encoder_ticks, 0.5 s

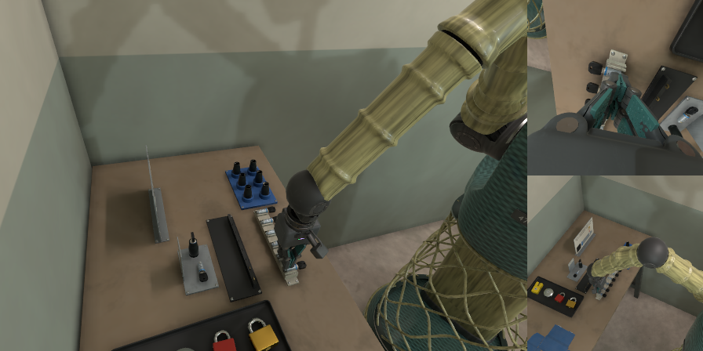R joints 141 -10 -12 112 14 -33 91, 683 -292 57, -4 -13 -99, 96 -29 0, 0. Torso joints 542. Base. Camera 1059 39 676, -51 -60 -61, -80 59 9
3651,1935,1909,3319,2204,1670,3087,0,542,0,0,2048

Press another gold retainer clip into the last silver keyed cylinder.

3647,1935,1909,3318,2205,1673,3088,0,542,0,0,2048
